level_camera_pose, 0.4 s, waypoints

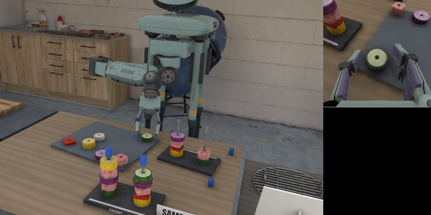R -31 481 1010, -4 60 -80, -100 -1 4, 62. Base. Camera 526, 2 35 94, 100 -5 0
R492620503496560420400499504062 B500500500

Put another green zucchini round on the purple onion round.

R492622502497560420400500504062
